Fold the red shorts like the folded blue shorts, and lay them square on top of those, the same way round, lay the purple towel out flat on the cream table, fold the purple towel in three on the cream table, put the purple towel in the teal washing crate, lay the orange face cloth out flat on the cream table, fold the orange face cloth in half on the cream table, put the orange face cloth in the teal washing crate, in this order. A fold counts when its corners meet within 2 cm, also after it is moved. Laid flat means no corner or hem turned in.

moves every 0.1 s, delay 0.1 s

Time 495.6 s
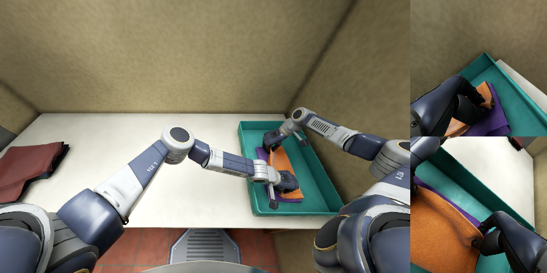C553 R582661346524597500403524502000t516536625i522552626m509551626r488547622l472549609e608575280 L581660293524597500403524501001t515471623i521454624m504455624r487453622l472451609e473584304 E500552

R492507499500500505500 L492506498500500505500
R493506498500500504500 L493505498500500504500
R495504498500499503500 L494505498500500503500
R496503499500499502500 L496504498500500502500e503498499
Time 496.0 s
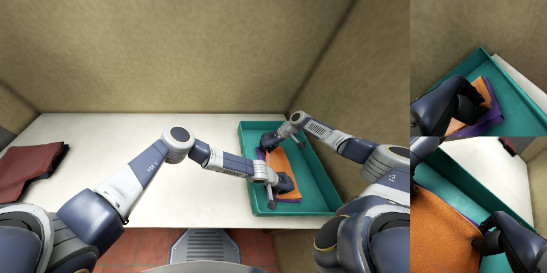C553 R579664346517599500401517501000t516536625i522552626m509552626r488547622l472549609e607579279 L578663293517599500401517501001t515470623i521454624m504455624r487453622l472451609e474584304 E500552

R497502500500500501500 L497503499500500502500
hold
L498499498
hold
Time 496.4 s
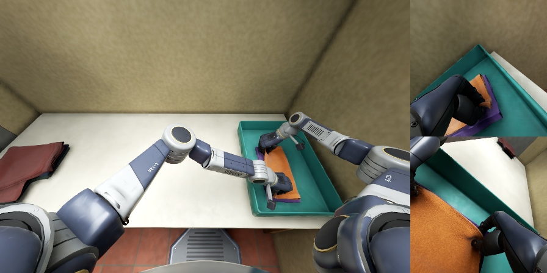C553 R579665346515599500401515501000t516536625i522552626m509552626r488547622l472549609e606580280 L577665293515599500401515501001t515470623i521454624m504455624r487453622l472451609e474584304 E500552

hold
R499498499501500501500t504540479l500501500 Lt504466486m502508495
R499497499501500502500t502526488i498491496m496496497r499509501l498508502 L499497498500500501500t503476492i499507496m501497499r499491501l497492502
R499497498500500503500t499498498i500512500m496514500r498524502l497521503 L499496498500500502500t501500500i501482503m499478503r498475502l497479502
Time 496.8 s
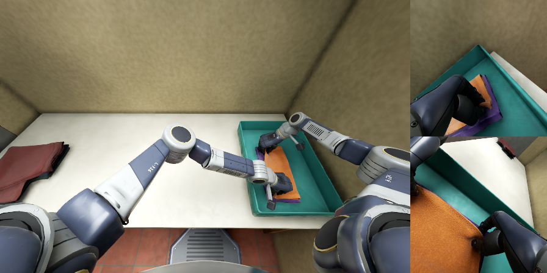C553 R579665346514599500401514501000t516536625i522552626m509552626r488547622l472549609e606580279 L577665293514599500401514501001t515470623i521453624m503455624r487453622l472451609e475583304 E500552

R498497498t499476500i500530501m497527499r499532501l501528501 L499497498501500502500t500518501i501465502m500466501r498469501l500467500
R498497499500500502500t499470500i499525499m498529499r500523499l501524499 L498498499501500502500t500525501i500471500m501472500r500474499
R498497499500500503500t500474500i499521498m499518499r502511498 L497498499500500502500t500521501i500481498m502486499r502487498
R498499499t500490499i499508498m499508499r501507498l501510498 L497498499500500502500t500508500i500492498m501492499r502493499l502494498
